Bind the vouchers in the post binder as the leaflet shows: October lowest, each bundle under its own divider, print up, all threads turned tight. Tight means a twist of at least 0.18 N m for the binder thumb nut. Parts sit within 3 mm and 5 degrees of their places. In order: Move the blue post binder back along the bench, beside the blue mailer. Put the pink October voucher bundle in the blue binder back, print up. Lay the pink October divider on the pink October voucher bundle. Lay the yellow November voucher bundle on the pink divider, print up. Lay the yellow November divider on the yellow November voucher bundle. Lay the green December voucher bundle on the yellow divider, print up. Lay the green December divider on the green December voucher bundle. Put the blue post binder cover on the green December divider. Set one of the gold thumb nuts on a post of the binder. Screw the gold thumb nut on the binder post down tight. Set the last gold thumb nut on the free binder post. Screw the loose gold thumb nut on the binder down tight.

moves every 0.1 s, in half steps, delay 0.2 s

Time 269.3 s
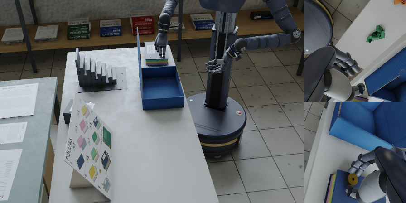C539 R517800733500600500483500402027t514525624i525566626m507568626r490542556l478542551e536744834 L579788677403521509479402502023t515472624i521434625m504434625r488433622l472431609e696749696

R498498499499394498500i500500501l500499503e343432444
R499498498499394498500t501500500i500499500r500500502l500500502
R502498499499392498500r500500502e423492419
R501498502499392498500r500500502l500500502
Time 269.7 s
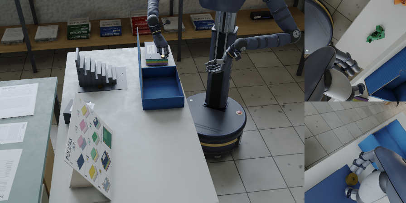C539 R516800733499600500556501417034t514523624i524572626m507571625r490540561l478540556e504731827 L579788677403521509479402502023t515472624i521434625m504434625r488433622l472431609e696749696

R501498502501394498500r500500502
R500498500502400499500r500500502l501500502
R499498498501436498500r500500502
R500500500501476498500
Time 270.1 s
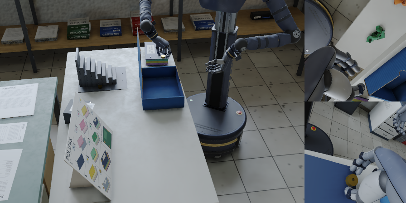C539 R517800733500600500598500481033t515523624i524571625m507571625r490540564l478539558e491732810 L579788677403521509479402502023t515472624i521434625m504434625r488433622l472431609e696749696

hold
hold
R501500498501500502500
Rt500504500i500497500m499497500
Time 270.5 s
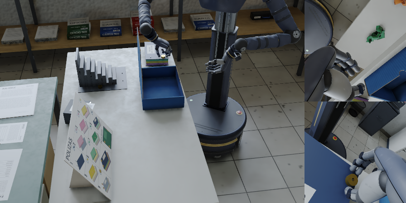C539 R516800733501600500600499509033t515523624i524571625m507571625r490540566l479540559e490734803 L579788677403521509479402502023t515472624i521434625m504434625r488433622l472431609e696749696

R501500496i500496500m499496500
Rt500504500
Rt500504500i500496500m500496500
Ri500496500m500496500
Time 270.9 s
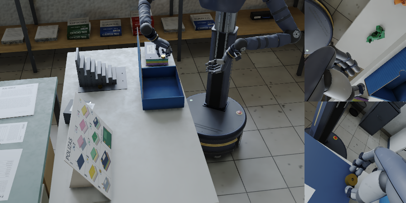C539 R517800732500600500600500509028t515526624i524569625m506569625r490540566l479540559e490735802 L579788677403521509479402502023t515472624i521434625m504434625r488433622l472431609e696749696

Rt500504500i500496500m500496500
Rt500499500i500496500m500496500
Rt500501500i500501500m500501500
Rt501512496i499496498m500496498r500500499l500500499
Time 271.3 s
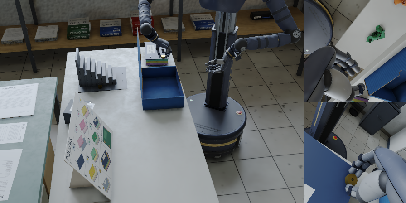C539 R517800732500600500600500509021t515529625i524564625m506564625r490540566l479540559e490735802 L579788677403521509479402502023t515472624i521434625m504434625r488433622l472431609e696749696

R500500500t502524492i498490497m500491496r500500497l500500497
Rt503531488i498486495m500486494
Rt503528489r500500497
Rt503528488i498486495r500500497l501501498
R502500499500502500500l501501498
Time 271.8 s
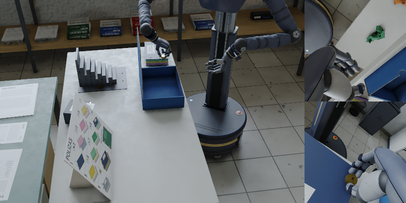C539 R516800732500600500600500509017t516531624i524563625m506563624r490540563l479540557e490735802 L579788677403521509479402502023t515472624i521434625m504434625r488433622l472431609e696749696

Rr500500497l500501498
R502500501500502500500l500500498
R502500501500502500500m499486494r500501497l500500498
R502502501500502500500
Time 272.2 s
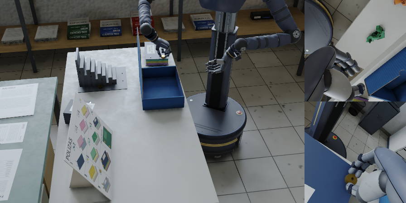C539 R516800732500600500600500508017t516531624i524563625m507563625r490540560l479541554e490735802 L579788677403521509479402502023t515472624i521434625m504434625r488433622l472431609e696749696

R502502499500502500500l500501498
R502502499500502500500r499501498
R502502499500502500500
R502502501500502500500
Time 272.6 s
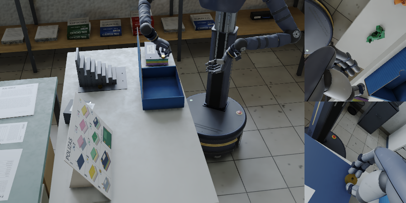C539 R516800732500600500600500507017t516531624i524563625m507563624r491541557l479541552e490734803 L579788677403521509479402502023t515472624i521434625m504434625r488433622l472431609e696749696

R502502501500502500500
R502500499500502500500
R502500499500504500500
R502502499500514500500
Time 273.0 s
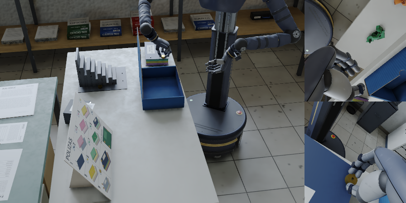C539 R516800732500600500600500505017t516531624i524563625m507563624r490542556l478542551e490734803 L579788677403521509479402502023t515472624i521434625m504434625r488433622l472431609e696749696

R502502499500524500500
R502500499500528500500
R502500499500528500500
R502500499500530500500
